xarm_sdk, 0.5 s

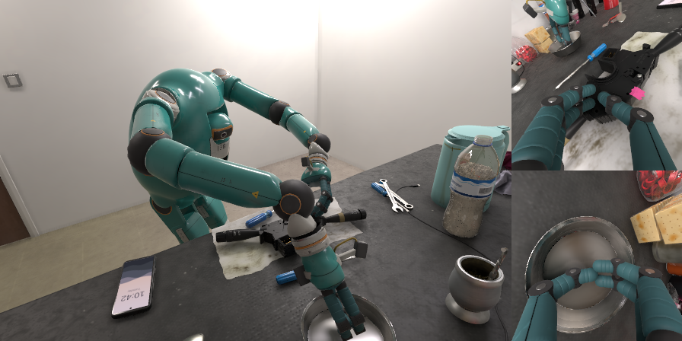R 608 -632 38, 43 -32 -84, 31 -83 47, 0, tips 0 -7 129, 12 3 130, -12 5 131. L 513 -308 52, 1 -88 -48, -91 19 -37, 3, tips 0 10 146, 12 -10 147, -12 -10 147. Camera 582 -973 493, -28 86 -42, 96 28 -8
right.set_servo_cartesian([607.9, -631.7, 37.9, 151.0, -15.3, 28.6])
right.set_gripper_position(0)
right.move_thumb(0.0, -7.3, 129.0)
right.move_index(11.5, 3.4, 129.7)
right.move_middle(-11.5, 4.8, 130.6)
left.set_servo_cartesian([513.0, -307.7, 52.4, -142.6, -52.7, -133.2])
left.set_gripper_position(18)
left.move_thumb(0.0, 10.3, 145.7)
left.move_index(11.5, -9.5, 146.7)
left.move_middle(-11.5, -9.5, 146.7)

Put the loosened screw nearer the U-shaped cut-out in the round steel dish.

right.set_servo_cartesian([608.6, -632.3, 35.0, 150.9, -15.2, 28.7])
right.move_thumb(0.0, -4.4, 127.0)
right.move_index(11.5, 2.7, 129.2)
right.move_middle(-11.5, 2.4, 128.9)
left.set_servo_cartesian([512.8, -307.6, 45.4, -143.7, -52.7, -132.4])
left.set_gripper_position(16)
left.move_thumb(0.0, 10.5, 145.7)
left.move_index(11.5, -8.8, 146.1)
left.move_middle(-11.5, -8.1, 147.3)
